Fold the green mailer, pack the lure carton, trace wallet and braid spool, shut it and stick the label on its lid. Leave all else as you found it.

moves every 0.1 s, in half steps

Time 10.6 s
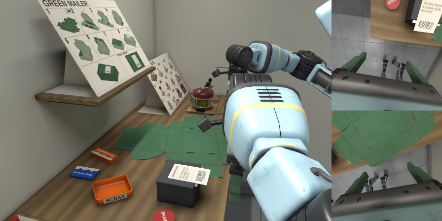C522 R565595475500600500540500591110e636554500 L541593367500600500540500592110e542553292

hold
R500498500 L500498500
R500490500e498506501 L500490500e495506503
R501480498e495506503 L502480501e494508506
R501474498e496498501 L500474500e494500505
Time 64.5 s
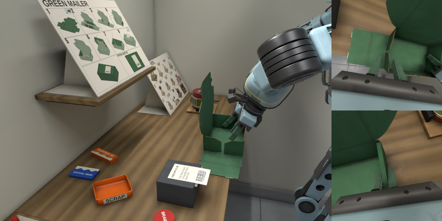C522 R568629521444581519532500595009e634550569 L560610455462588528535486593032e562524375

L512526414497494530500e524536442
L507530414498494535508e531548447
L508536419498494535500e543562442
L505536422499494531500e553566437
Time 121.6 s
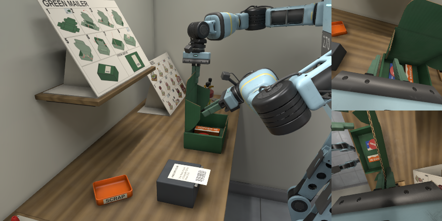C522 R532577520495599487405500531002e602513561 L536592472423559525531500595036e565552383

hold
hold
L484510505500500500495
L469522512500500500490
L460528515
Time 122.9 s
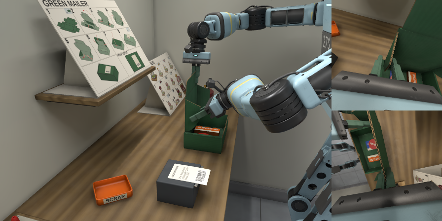C522 R532577520495599487405500531002e602513561 L525600476423559526532500595025e565552386

hold
hold
R501504502500500500518
R499502504
R498496506500500500534
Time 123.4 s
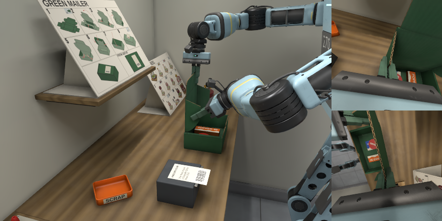C522 R531577519495599487405500531002e602513560 L525600476423559526532500595002e564552386

R500472508
R503444511500502500540
R503428509500500500534 L502502499503498505500
R497436503501500498531 L506506500505500512500
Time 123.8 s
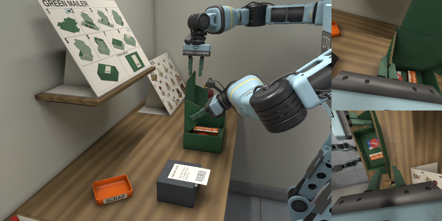C522 R532567521495599487405499531039e603509562 L525600476422557526531500595002e565553386

R464458483502500499500 L511508497507500519500
R433480459505500497500 L514510494509500524500
R438512437505500497500 L510508495507500517500
R465536429e466512420
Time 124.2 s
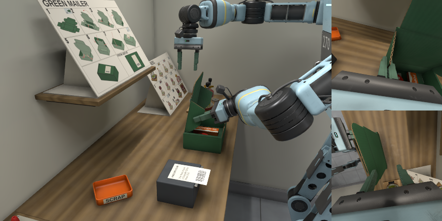C522 R522562513497599489405501531056e595506547 L527601475415544528532500595002e568557385

R501546435
R527540447500500500504
R545538462
R552538472500500500496
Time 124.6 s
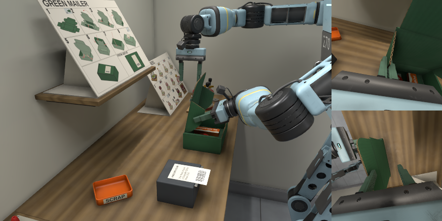C522 R526571502497599490405500531060e594510544 L527601475415544528531500595002e568557385

R545554482
R533574489500500500494
R516572496e504530507
R502556501499500502491
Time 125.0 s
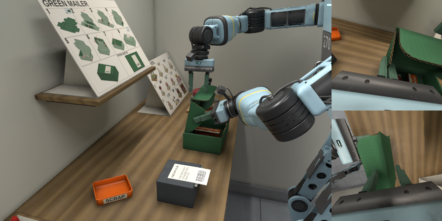C522 R533581499497599490405500531049e596515548 L527601475414543528531500595002e568557385

R502540499
R504528499
R507520498
R504514499
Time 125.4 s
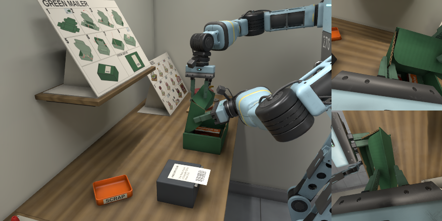C522 R534587499497599489405500531040e596518549 L527601475415544528531500595002e568557385

R502508501
hold
hold
L500502500500500500516
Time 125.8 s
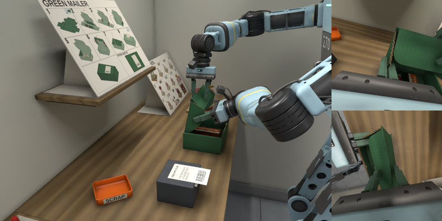C522 R534587498497599489405500531040e597518549 L527601475415544528531500595002e568557385

hold
hold
hold
L499500502500500500506
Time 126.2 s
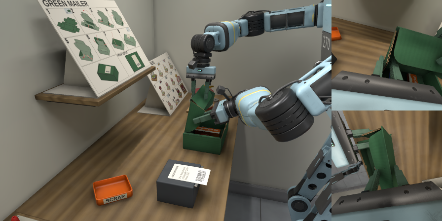C522 R534587498497599489405500531040e597518549 L527601475415544528531500595018e568557385

hold
L500500500
L517490493
L543476484500500500514e501496484
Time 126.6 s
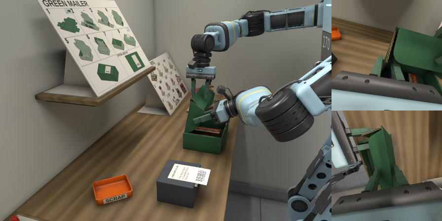C522 R534587498497599489405500531040e597518549 L528600474415544528531500595024e568557385

L550476480501502496500e499494475
R499504502502500501500 L541484477503504490514e500492466
L520506462507514469500e496472430
L499520448513524445514e494440391
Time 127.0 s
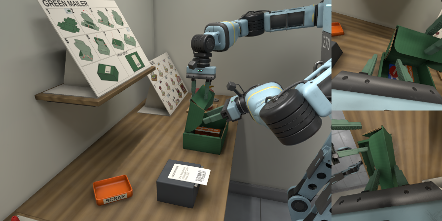C522 R535587498497599490405500531040e596518549 L537598469421552533536494593052e568555376

L490534445516526440500e499432393
R498504501500500500500 L488542457513520452505
L482558478509512471500
L474572496
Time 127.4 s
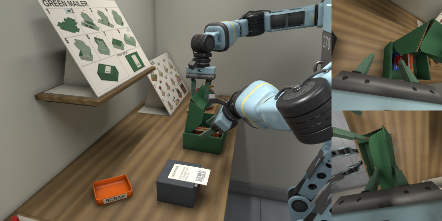C522 R534587498497599490405500531040e597518549 L534607460448570549543472586070e569545360

R500506500 L480566504
R506508495500502500500 L490544505500500500500
R521516487501504502500 L498526501
R536528480501504504500 L502516501
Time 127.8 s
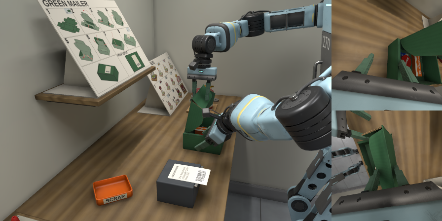C522 R536589498496599490406499533041e597518550 L532617460449571550543471585071e570549363

R542540477505504512500 L501514498
R541546481508502521500
R538548486510500528500
R533548489513500533500
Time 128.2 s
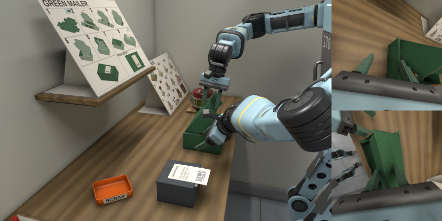C522 R545596493481598496407484534041e600521554 L532617460449570551543469585071e571550362

R526550491513500533500
R523554492510500530500e505528497 L501512498494500498500
R519556493506500521500e504530493
R512552495503500509513
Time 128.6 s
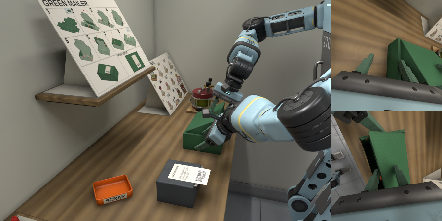C522 R551605491462592503413463532041e601526554 L532617461450570551543469585071e571550362

R509536499497500495500
R507516498493500483500
R511504497491500476500
R516502495491500474507
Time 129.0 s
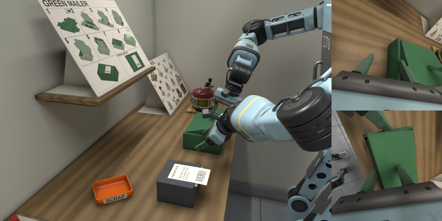C522 R553611490466594501411468533055e601528554 L532617461450570551543469585071e571550362

R521510494493498481500 L503492490e493488496
R522518496 L506466479e491472481
R520524498 L506448468e496464465
R511526499501502498500 L508452461497500503491e504464459
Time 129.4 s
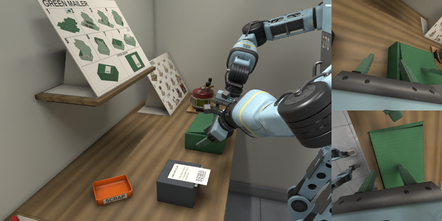C522 R557613489476597497408479533062e602530554 L533613458450571550543470585070e570545358

R506528502 L510474455491504510500
R503524503 L506488452481508519489
R503518503 L506500447470512530500
L505502443460516540492
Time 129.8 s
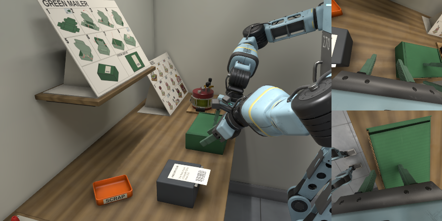C522 R558618489477597497408479534062e602532553 L535607446443570543550489586057e572541351

L506502441454520549500
L504502439451522552500e510500486
L504502440450520547500e508498488
L503500442453518544494e510500488
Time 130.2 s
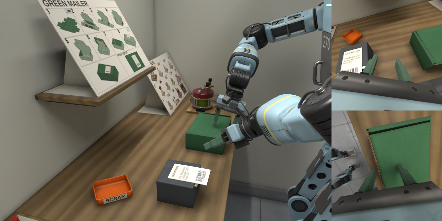C522 R558618489477597497408479534062e602532553 L536607433425559530558537572049e575541348

L505502443457516539500
L505506443458516535496
L505508443458514535500
L504512440459516540495
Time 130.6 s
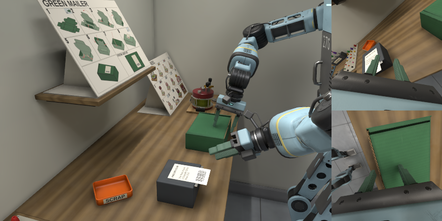C522 R558618489477597497408479534062e602532553 L537608423415547524552569550039e578541344

L506516441460518540500e514506488
L506516441460518540494e511506491
L504516447463516539500
L504516451465516538500
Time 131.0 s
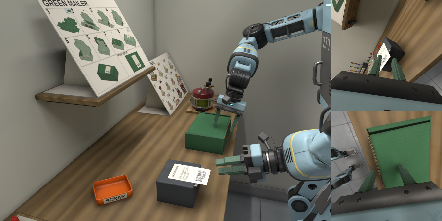C522 R558618489477597497408479534062e602533554 L538611410407528524533592520028e581543342

L505514457470514530500
L502512465476512524500
L500508479485508516500
L500504492
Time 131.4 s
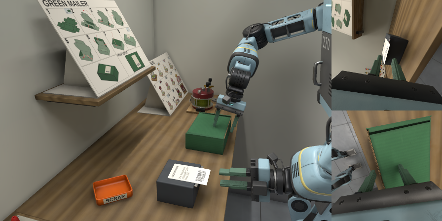C522 R558618489477597497408479534062e602532554 L539614401405513530512599497028e583544341

hold
hold
R499476502500500500494 L481502507
R499450504501500498486e496464511 L462504514500500500496
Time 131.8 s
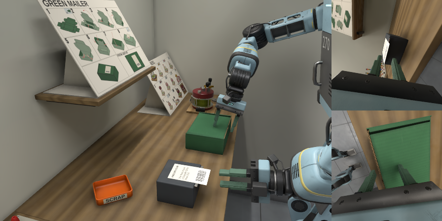C522 R559618490477597497408479534062e602532554 L539614401405512530512599496028e583544341

R490442518499500496500 L455504516
R486452533500500492492 L460506513
R480462552502500486500 L469508512e485502516
R473462567503500484492 L474502509
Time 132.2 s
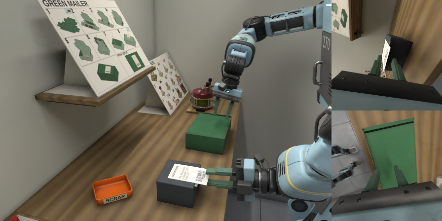C522 R556605496482598498407484533040e603523558 L529615404405512530511599497026e580545344

R471466575503500482500 L486502504
R471470575503502482496
R474476565503502484500
R480482550502500488500
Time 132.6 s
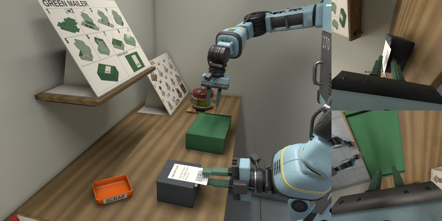C522 R550599512495600500406495534028e604519562 L527615405405512530512599496024e579545345

R487490528
R495498509501500498500
hold
L500500500500500500476
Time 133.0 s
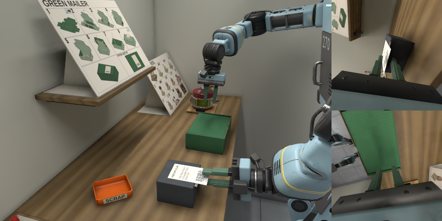C522 R548598515498600501406498534028e604518563 L528615405405512530512599496024e579545345

hold
hold
hold
R500502500
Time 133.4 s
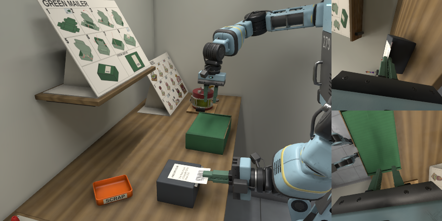C522 R548598515498600501406497534028e604518563 L527614405405511530510599497000e579545345

hold
hold
L502492499
L507474498
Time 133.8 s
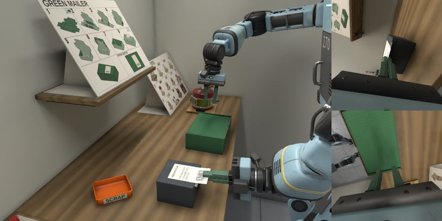C522 R548598515498600501406498534028e604518563 L528614405405511530511599496000e579544345

L512456495
L519450493
L528452492
L537458488
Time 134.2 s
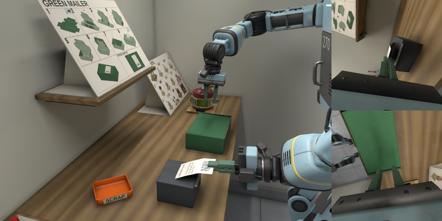C522 R548597515498600501406497534028e604518563 L532604404405512530512599496000e582538338

L550470482e518478474
R500500500 L554480481
L539484497
L520488517
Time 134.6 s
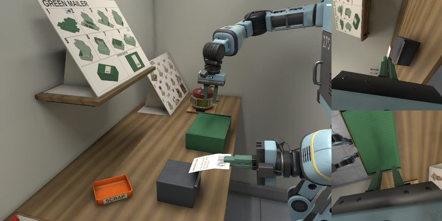C522 R548597515498600501406497534028e604518563 L542599401405513530512599496000e586535334

L509486545500502500500
L509488567
L511490587e465538552
L513490602e459546567
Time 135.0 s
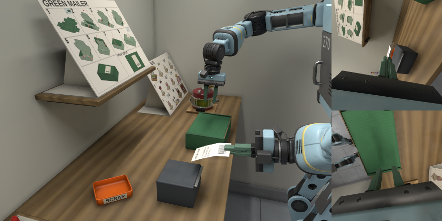C522 R548598515498600501406497534028e604518563 L544596414406513531512599496000e581540340

L514490613500502500500e461550578
L515492615e466552584
L515492613501502498500e472550590
L517498608499502498500e479546590
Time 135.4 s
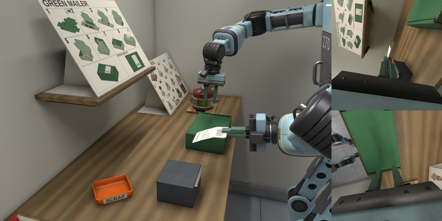C522 R548597515498600501406497534028e604518563 L546594436406513531512599496000e574551358

L513498600e484538587
L513502594e491534583
L514506592e498534583
L514510592501502498500e501532584
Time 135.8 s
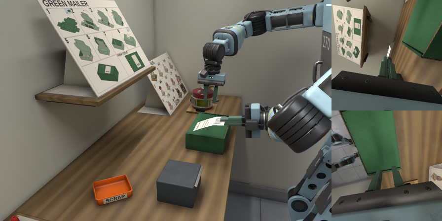C522 R548597515498600501406497534028e604518563 L549594460406513532512599496000e572559376

L513512594e505528585
L512514596e511526587
L513514594e515522586
L513518588499502498500e518520579
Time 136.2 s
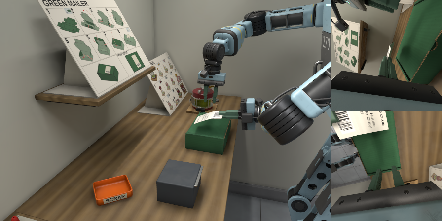C522 R548598515498600501406497534028e604518563 L551597480406514533513599496000e574565395

L511516579e520514571
L511516572e520510565
L508512561
L508510549
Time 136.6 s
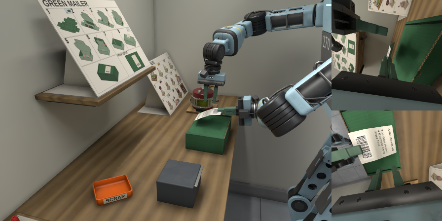C522 R548598515498600501406497534028e604518563 L553601496407514533513599495000e578567410

L504504526
hold
hold
hold
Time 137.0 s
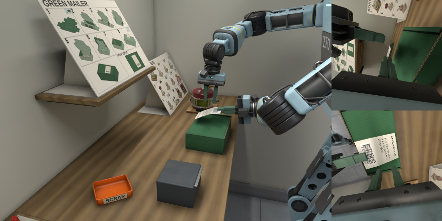C522 R548598515498600501406497534028e604518563 L554601499407514533514599495000e579568413

R493516483 L501516502499502496500
R486532464 L503532503497502491500
R483544453e475522453 L509544499493500481500
R482544457 L514544494489500474500
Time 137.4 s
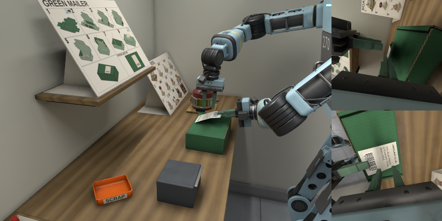C522 R546603509498600501406498534028e601522556 L555607499408522533521598493000e581569413

R486542471 L514542494488500469500
R494542486 L511536497488500469500
R497540495 L506520500492500479500
R499540498
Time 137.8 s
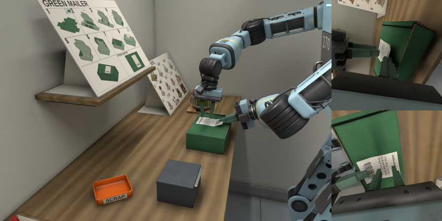C522 R544612505498600501406498534028e599527550 L557614499415542531540591486000e581570411

R499532502
R500522500 L500504500500500500510
R500512500 Le496496501
hold
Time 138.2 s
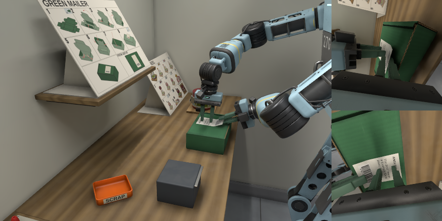C522 R544616505498600501406497534028e599530548 L557613499415542531539591486009e581569412

L502508499
L505506497
L514500494
L524492489
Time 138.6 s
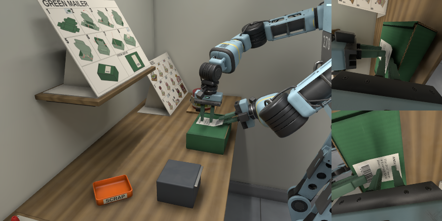C522 R544616505498600501406497534028e599530549 L557613499414542531539591486009e581569411

R499506502 L537480480
R502498501 L535462473500500500513
R514486496 L528450456501500498500
R526478491 L521448439499500496522e477486451
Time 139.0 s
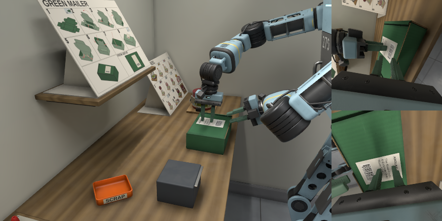C522 R545615504498600501406498534028e599529550 L565606492415544531541590485023e580570406

R538482486 L511456430494500486500e471478443
R547498483 L502468432489500476516
R533512489 L495474434487500467500
R509522497e499506496 L493478439486500462508
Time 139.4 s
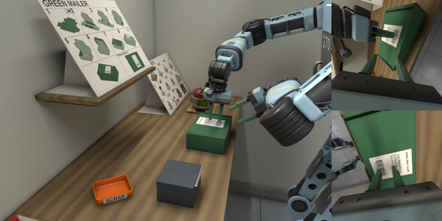C522 R552613502497600501406497534028e601528554 L567599479422556529552583481053e574565393

R500524500 L493484448487500467500
R498520499 L496488459489500474500
R501514498 L499494477495498484500
L498498493
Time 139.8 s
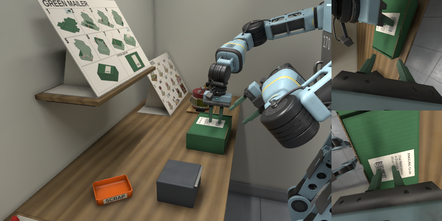C522 R553616502497600501406497534028e601529552 L566595469437574523570567475060e572561385

hold
hold
hold
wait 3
L496500501
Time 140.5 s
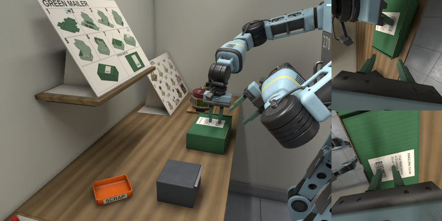C522 R553616502497600501406497534028e601529552 L566595469437575523570567475060e572562385

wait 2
L498500499
hold
R501498498
R502470499
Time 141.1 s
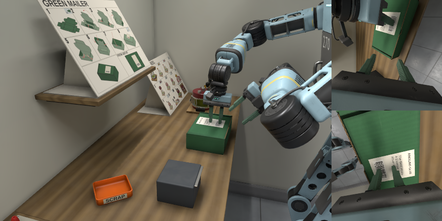C522 R553616501498600501406498534028e601529553 L565596469438575523570566475060e572562385

R506446506500500500512
R519442520
R538454539500500500516
R553458558e541462571
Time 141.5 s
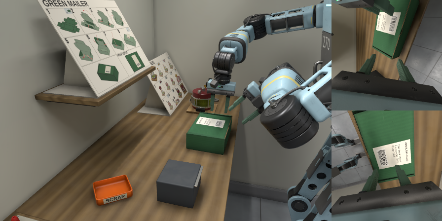C522 R558604507497600501406497534048e604522561 L565595469437575523570567475060e572562385

R566462570500500500508e555462580
R573466575e565468581
R571474570499500498504e568476571
R559478560e560480556
